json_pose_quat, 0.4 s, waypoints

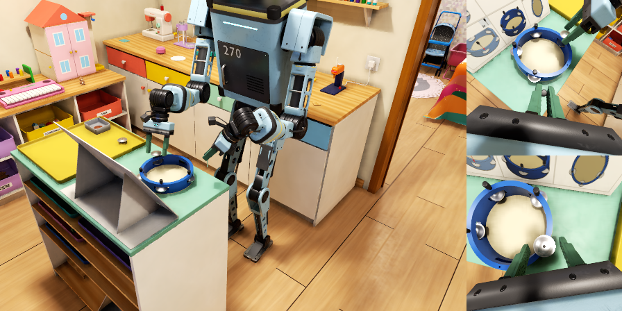R 520 -78 847, 36 15 -92, 38 -93 0, 58. L 469 147 898, 28 -58 -76, -90 -43 -1, 11. Base. Camera 1280 901 1608, -66 -52 -54, -63 78 3
{"right": {"position": [0.520, -0.078, 0.847], "rotation": [0.039, -0.962, -0.189, -0.195], "gripper": 0.058}, "left": {"position": [0.469, 0.147, 0.898], "rotation": [0.182, 0.793, -0.503, 0.292], "gripper": 0.011}, "base": [0.000, 0.000, 0.000]}

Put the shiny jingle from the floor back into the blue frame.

{"right": {"position": [0.519, -0.078, 0.843], "rotation": [0.080, -0.896, -0.177, -0.399]}, "left": {"gripper": 0.000}}
